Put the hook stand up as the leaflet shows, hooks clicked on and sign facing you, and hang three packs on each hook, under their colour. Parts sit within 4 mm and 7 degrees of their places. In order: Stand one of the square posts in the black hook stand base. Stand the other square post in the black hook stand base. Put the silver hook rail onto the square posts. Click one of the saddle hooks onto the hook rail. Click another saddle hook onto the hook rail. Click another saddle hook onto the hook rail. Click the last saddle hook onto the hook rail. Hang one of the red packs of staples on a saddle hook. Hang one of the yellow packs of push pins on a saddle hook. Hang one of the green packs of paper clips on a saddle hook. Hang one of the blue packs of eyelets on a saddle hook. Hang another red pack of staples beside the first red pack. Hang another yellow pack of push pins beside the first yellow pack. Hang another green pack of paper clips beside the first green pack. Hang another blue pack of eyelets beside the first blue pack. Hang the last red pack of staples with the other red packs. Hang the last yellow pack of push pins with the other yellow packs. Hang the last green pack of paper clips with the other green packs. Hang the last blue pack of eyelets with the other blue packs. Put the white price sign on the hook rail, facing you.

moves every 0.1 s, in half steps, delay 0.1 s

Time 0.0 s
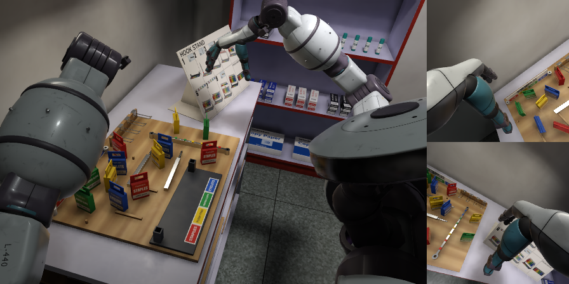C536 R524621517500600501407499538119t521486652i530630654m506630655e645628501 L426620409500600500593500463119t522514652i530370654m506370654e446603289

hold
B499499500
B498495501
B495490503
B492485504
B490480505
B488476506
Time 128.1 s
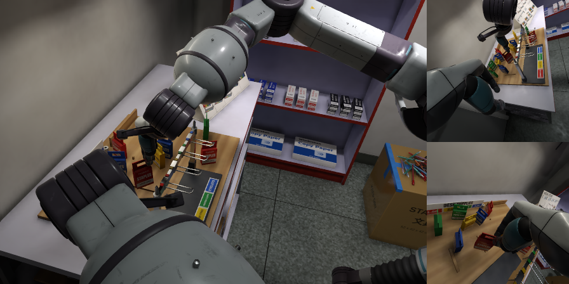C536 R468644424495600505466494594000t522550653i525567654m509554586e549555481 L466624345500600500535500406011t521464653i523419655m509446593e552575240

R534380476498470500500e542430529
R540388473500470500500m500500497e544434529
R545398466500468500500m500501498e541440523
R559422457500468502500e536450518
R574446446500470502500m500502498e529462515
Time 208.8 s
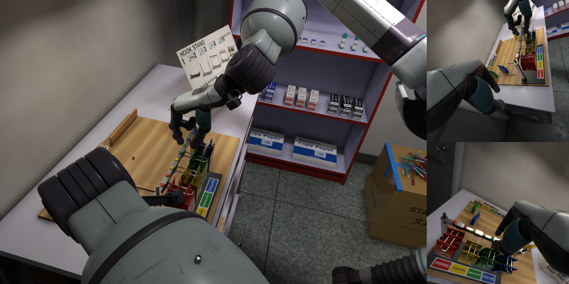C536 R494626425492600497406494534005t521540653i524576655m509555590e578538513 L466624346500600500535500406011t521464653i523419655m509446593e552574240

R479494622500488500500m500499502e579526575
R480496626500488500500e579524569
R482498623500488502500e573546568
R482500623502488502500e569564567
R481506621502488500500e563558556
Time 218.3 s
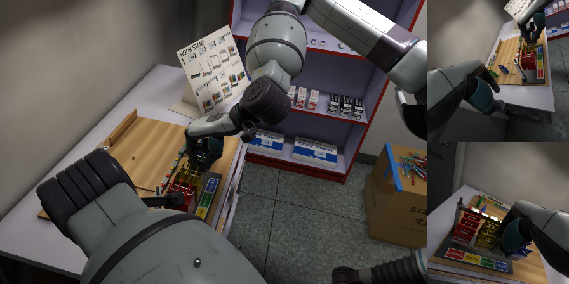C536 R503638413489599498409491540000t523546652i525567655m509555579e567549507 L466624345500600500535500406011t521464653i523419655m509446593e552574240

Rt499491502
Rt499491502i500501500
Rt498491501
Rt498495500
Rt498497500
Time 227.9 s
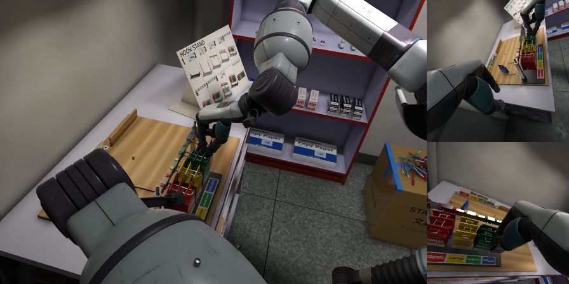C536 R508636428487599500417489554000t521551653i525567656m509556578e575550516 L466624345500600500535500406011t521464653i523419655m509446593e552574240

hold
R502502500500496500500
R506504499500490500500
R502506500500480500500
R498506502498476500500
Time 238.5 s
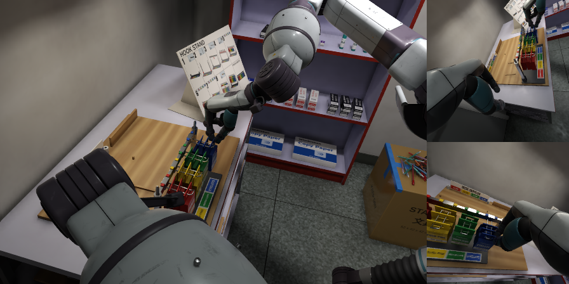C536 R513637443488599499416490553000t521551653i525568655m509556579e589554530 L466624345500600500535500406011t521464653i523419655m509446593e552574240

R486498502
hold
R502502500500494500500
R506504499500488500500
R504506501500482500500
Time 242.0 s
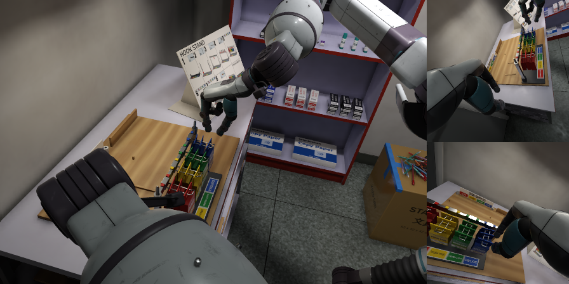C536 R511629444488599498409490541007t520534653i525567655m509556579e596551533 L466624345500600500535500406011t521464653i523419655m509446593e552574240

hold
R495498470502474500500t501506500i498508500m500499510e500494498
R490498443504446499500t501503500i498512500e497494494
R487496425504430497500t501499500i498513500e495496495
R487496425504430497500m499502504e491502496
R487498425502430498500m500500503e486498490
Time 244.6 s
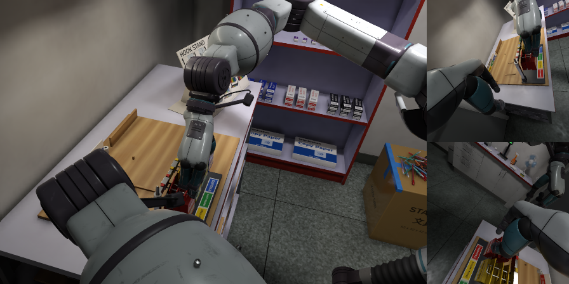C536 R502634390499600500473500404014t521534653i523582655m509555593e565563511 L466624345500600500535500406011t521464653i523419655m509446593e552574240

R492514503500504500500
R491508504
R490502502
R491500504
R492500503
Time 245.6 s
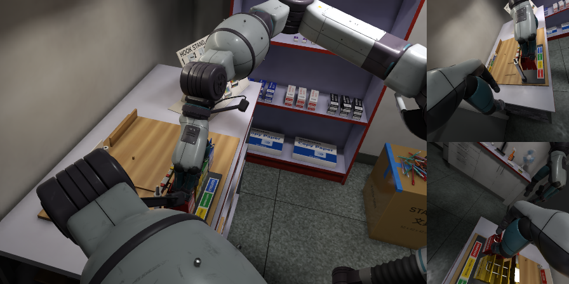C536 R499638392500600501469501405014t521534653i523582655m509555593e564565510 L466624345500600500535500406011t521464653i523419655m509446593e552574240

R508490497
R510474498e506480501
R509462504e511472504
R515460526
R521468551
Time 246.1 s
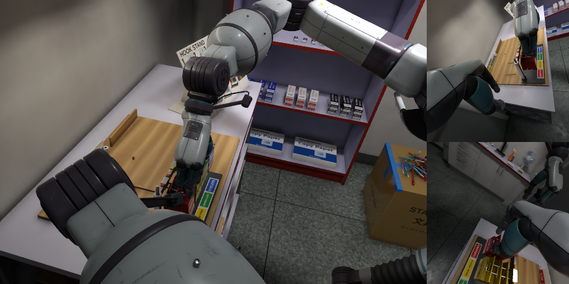C536 R500634391500600501469501405014t521534653i523582655m509555593e566561511 L466624345500600500535500406011t521464653i523419655m509446593e552575240

R529484572
R528492574e552506554
R520514553e537508538
R507530525
R499526504502500498500
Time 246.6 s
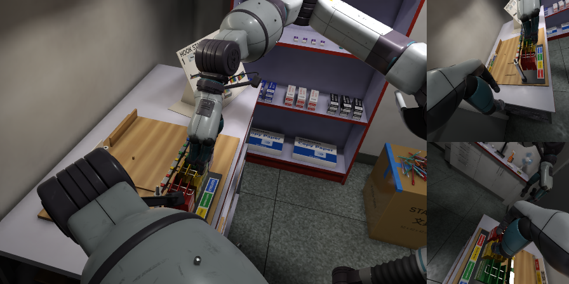C536 R506630406499600500469500405014t521534653i523582655m509555593e577562522 L466624345500600500535500406011t521464653i523419655m509446593e552574240

hold
R500500500
R502500502
hold
hold
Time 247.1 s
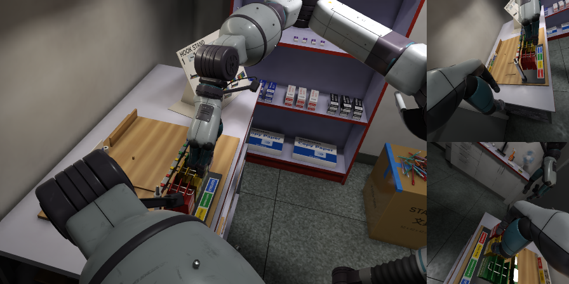C536 R506633407500600501469501405014t521534653i523582655m509555593e577563522 L466624345500600500535500406011t521464653i523419655m509446593e552575240

R498512498
R498522498
R496526501
R494518503
R492510503
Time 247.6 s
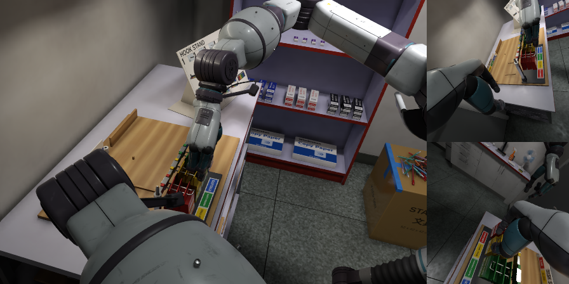C536 R506637407500600501469501405014t521534653i523582655m509555593e576565522 L466624345500600500535500406011t521464653i523419655m509446593e552575240

R490504502
R490500502
R490500502
hold
hold
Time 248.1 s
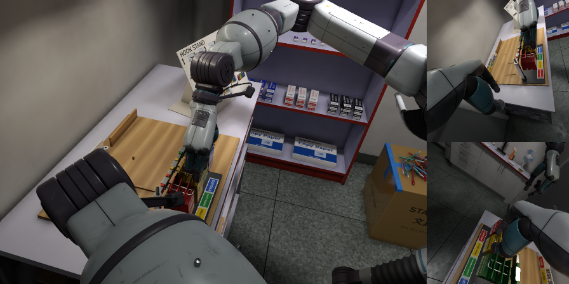C536 R504638407500600501469501405014t521534653i523582655m509555593e575567522 L466624345500600500535500406011t521464653i523419655m509446593e552574240

hold
hold
hold
hold
Li500499500
Lt500507501i500490502m499500508
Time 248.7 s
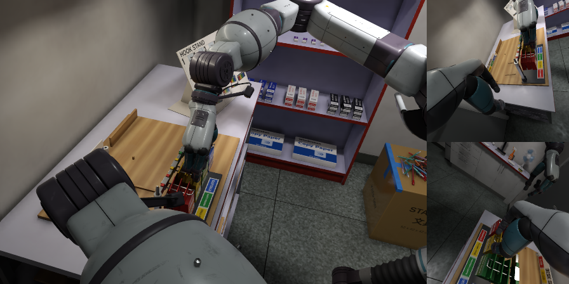C536 R503638408500600501469501405014t521534653i523582655m509555593e575567522 L466624345500600500535500406011t521464653i523419655m509446593e552574240

Lt499524503i501478503m498491532
Lt500535501i504464501m497462554
Lt501537498i507464497m500439550
Lt501529495i507474495m502443529
Lt500517497i507487497m503464507
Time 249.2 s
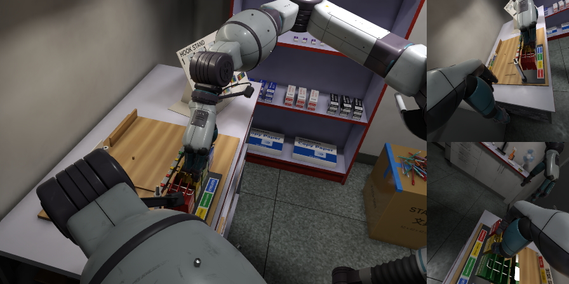C536 R503638408500600501469501405014t521534653i523582655m509555593e575567522 L466624345500600500535500406092t522502654i528379656m507400652e552575240

Lm502479500
hold
hold
R504496499 L478512538500488500500t500492501i500506501m500507500
R508490499e504488501 L457526577500476502500t500489501i500509501m500512500
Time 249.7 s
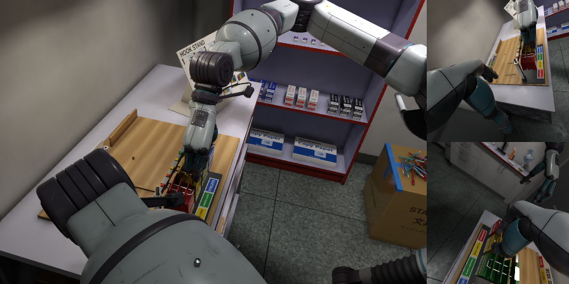C536 R503638408500600501469501405014t521534653i523582655m509555593e575567522 L466624345500600500535500406119t521514652i534370654m509370654e552574240

R507472503e509478503 L443536604500470502500t500487501i500511501m500512500
R502456514498502500500e516476507 L442536606500470502500t500489500i500510500m500510500
R499444541498508500500e535478524 L444536606502470502500t500489500i500510500m500510500
R497444572500516500500e554478539 L445534603503470504500t500489500i500511500m500511500
R495448598500520500500e568484549 L445532603503470506500t500489500i500511500m500511500
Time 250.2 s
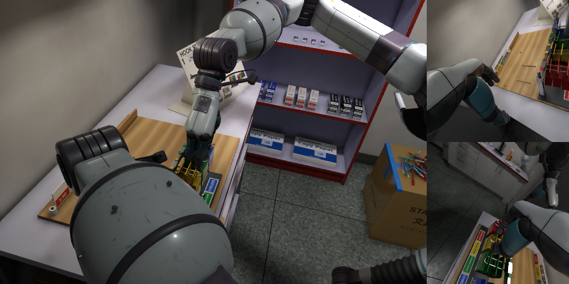C536 R504629412500600501466500406014t521534653i523582655m509555593e579562524 L452633370501600501558500418086t521495653i534388655m509389654e537572256

R494458611500522500500e572492550 L445532603501470506500t500489500i500511500m500511500
R491472619500522500500e572502548 L443536604501470504500t500489500i500511500m500511500
R490480624500522500500e573504546 L443536604501470504500t500490500i500511500m500511500
R490492626500522498500e573510544 L442534604501470504500t500491500i500511500m500511500
R492500625500524500500e568516539 L445536601501470504500t500491500i500511500m500511500
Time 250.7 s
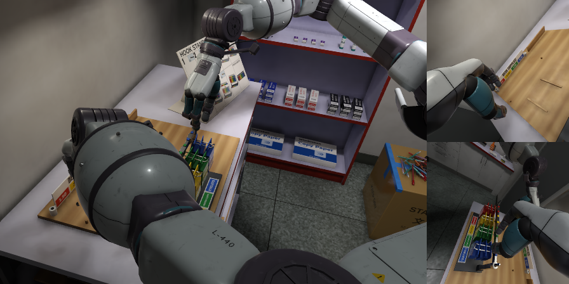C536 R502620441499600500449500414014t521534653i523582655m509555593e597561537 L438641395499600501576502436052t521478653i534405655m509406654e521569279

R492508625502524500500e563516533 L443534604503470504500t500491500i500511500m500511500
R492514625502522500500e560516530 L443532604503468504500t500491500i500511500m500511500
R490522624502522500500e556520527 L443536604501468504500t500490500i500506500m500505500
R490524616502522500500e551520523 L443536602501470506500t500501500m500501500
R495518576e533512514 L445536601501470506500t500495499i499505499m500504499
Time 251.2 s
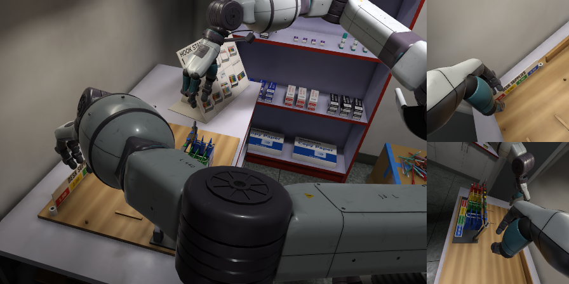C536 R501623469500600500434500425014t521534653i523582655m509555593e613565545 L425649417498600502590502456025t521466653i534420655m509421655e511571309

R499508529500506500500 L450538594501472504500t500499500i500502500m500502500
L462544572501478504500t500496500
L475548543501486504500t500496499i500502499m500502499
L487534519t501489497i499506498m499505498
R500500498 L495514507t500499500i500499500m500499500
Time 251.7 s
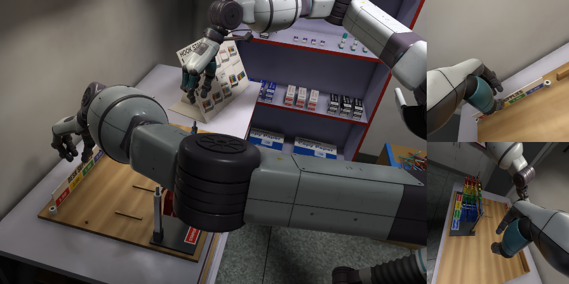C536 R500625479500600500429500429014t521534653i523582655m509555593e618567547 L415659437496600501597504474019t522462653i533423655m509423654e508580337

hold
Lt499505502i501496501
hold
R500500500
hold
hold
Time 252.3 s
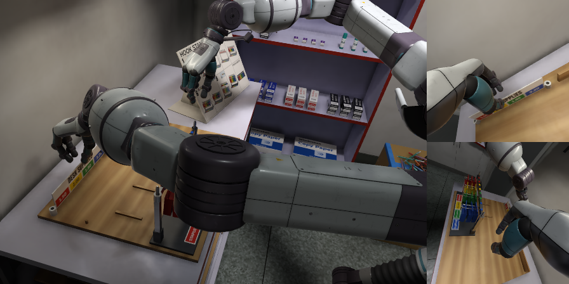C536 R500625479500600500429500429014t521534653i523582655m509555593e618567547 L414661438495600502597505475019t521462653i534422655m509422654e508581338

hold
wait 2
L502512500t500495500i500503500m500503500
L502524500t500494500i500505500m500504500
L502534500500502502500t500494500m500505500
L502530500t500495500i500505500m500505500
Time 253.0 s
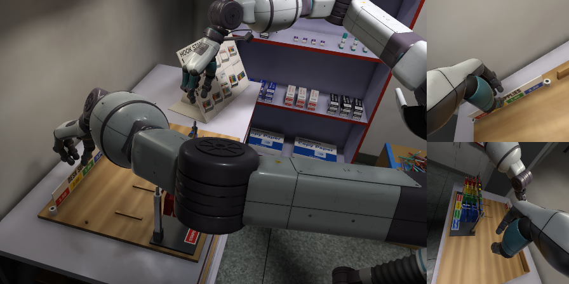C536 R500625479500600500429500429014t521534653i523582655m509555593e618567547 L414664438495600502597505475011t521457653i534426655m509425654e508582338

L502520500t500495500i500505500m500505500
Lt500495500i500505500m500505500
Lt500495500i500505500m500505500
Lt500500499i500505500m500505500
Lt501492497i499504498m499503498
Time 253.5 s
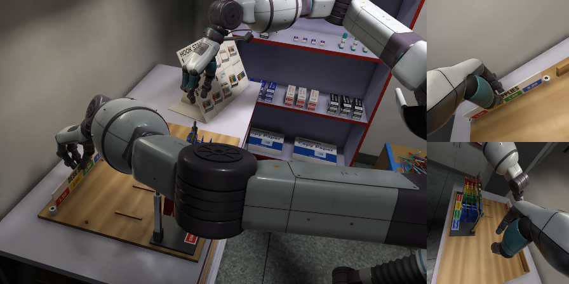C536 R500625479500600500429500429014t521534653i523582655m509555593e618567547 L414667438494600502596506474000t521452654i534432655m509432655e508585338

Lt502482493i498507496m499506496
Lt503474490i497509496m499508495
Lt503476491
Lt503478491i498510496
Lm499509495
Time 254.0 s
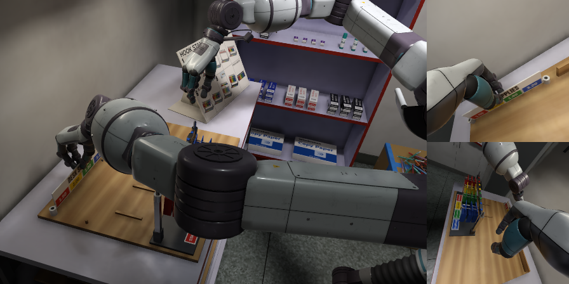C536 R500625479500600500429500429014t521534653i523582655m509555593e618567547 L414667438494600502596506474000t521450653i533432655m509432654e508585338

L500498500
L500486500e500486500
L500470500e500474500
L500450500e501470494
L500444500e501472494
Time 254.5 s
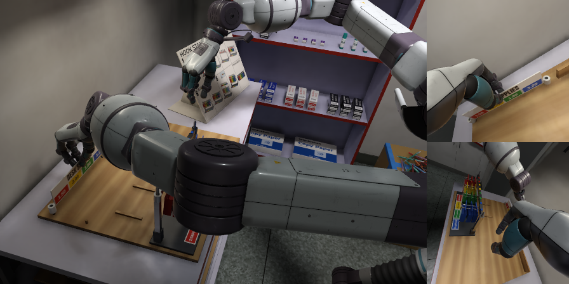C536 R500625479500600500429500429014t521534653i523582655m509555593e618567547 L414664438494600502596506474000t521450653i534432654m509432654e508582338

L500460498
hold
hold
hold
hold
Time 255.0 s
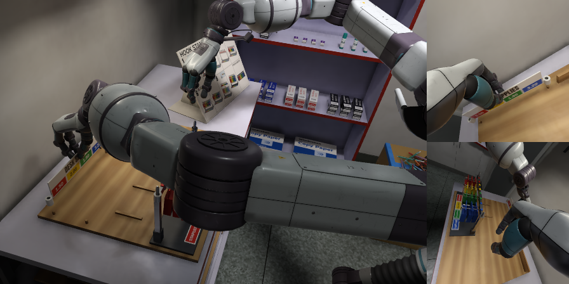C536 R500625479500600500429500429014t521534653i523582655m509555593e618567547 L414657438494600502596506474000t521450653i534432654m509432654e508578337

L541472491
L582446481
L605426473e509434417
L606430471e513434427
L605430473498500498500e517438434
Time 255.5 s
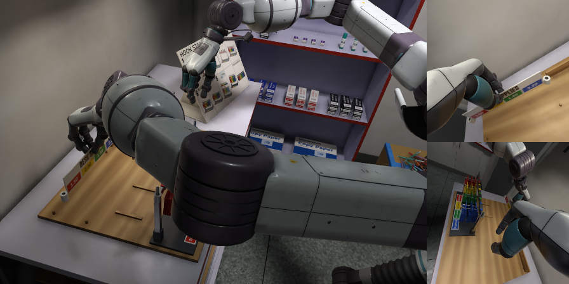C536 R500625479500600500429500429014t521534653i523582655m509555593e618567547 L427649435493600502596507474000t521450653i534432654m509432654e509571326

L605434475e518446440
L603432475e520446444
L605434473e521448449
L605430473e524448451
L605432475e525450457
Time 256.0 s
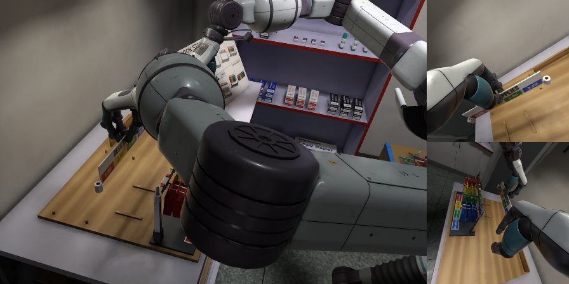C536 R500625479500600500429500429014t521534653i523582655m509555593e618567547 L453632428493600502596508475000t521450653i534432654m509432654e513557310

L603432475e525452461
L603432475e526454463
L601434476498498498500e526454465
L595444475e525458471
L572474483e515476483
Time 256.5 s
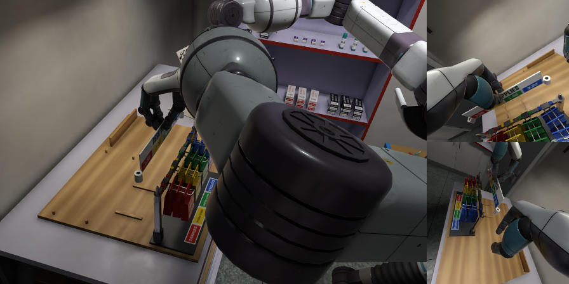C536 R500625479500600500429500429014t521534653i523582655m509555593e618567547 L478615422493600502596508475000t521450653i534432654m509432654e520545299

L543504490e504494491
L515516495e500502498
Lt502480492i497511496m499510495
L500500500
hold
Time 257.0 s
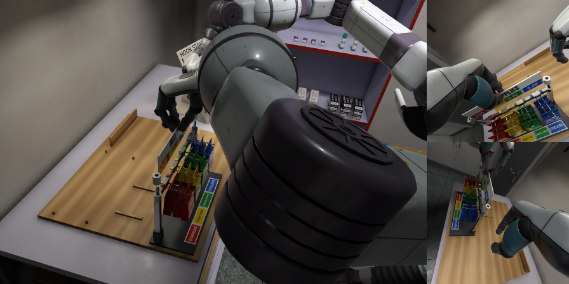C536 R500625479500600500429500429014t521534653i523582655m509555593e618567547 L488613419494600501597507475000t521450653i534432654m509432654e522543297

hold
L500500500
hold
L498506500
L500510502502500500500
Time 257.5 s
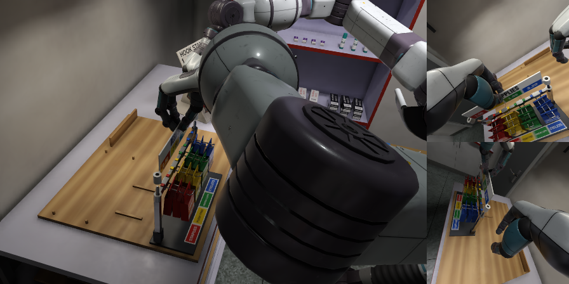C536 R500625479500600500429500429014t521534653i523582655m509555593e618567547 L489613419494600501597506475000t521450653i533432654m509432654e522542297

L500512502
L500510502502502500500
L500512500
L500512500502500500500
L500512500
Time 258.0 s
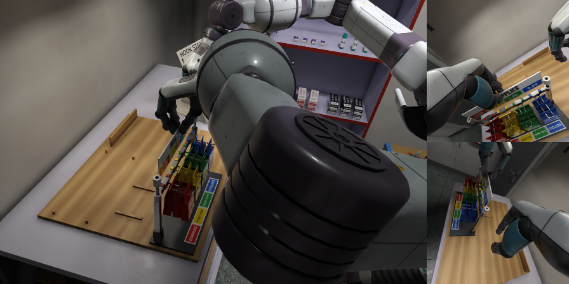C536 R500625479500600500429500429014t521534653i523582655m509555593e618567547 L489616420494600502596506475000t521450653i533432654m509432654e521544297

L500512500
L500512500
L500512500
L500510502
L502512502
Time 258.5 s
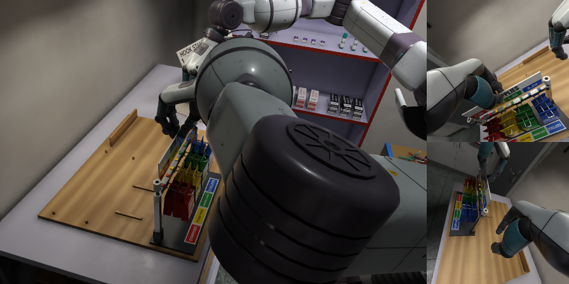C536 R500625479500600500429500429014t521534653i523582655m509555593e618567547 L489619420494600503597507475000t521450653i533432654m509432654e520546296

L502512500
L500512500e500496502
L500510500e500496502
L500510500
L500514500
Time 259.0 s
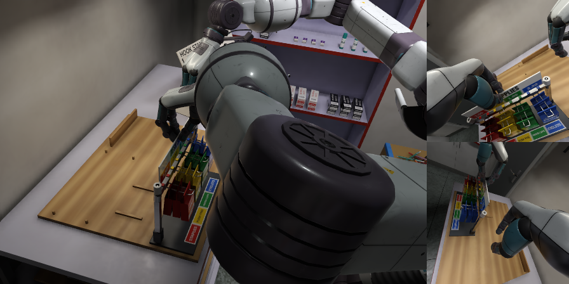C536 R500625479500600500429500429014t521534653i523582655m509555593e618567547 L489621420494600503597507475000t521450653i533432654m509432654e520547297

L500512500
L500510500
L500500500
hold
hold
